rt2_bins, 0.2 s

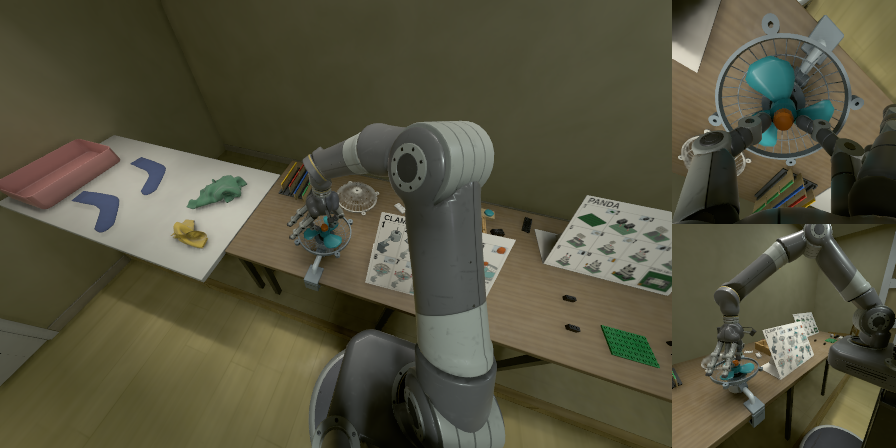R 488 391 166, 0 0 -100, -56 83 0, 33, tips 0 -30 175, 30 124 157, 0 27 178, -30 124 157. Base. Camera 11 181 850, 58 20 -79, 32 -95 0

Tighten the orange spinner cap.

0 128 128 128 128 128 210 199 128 128 128 128 128 128 128 128 128 128 128 128 128 128 128
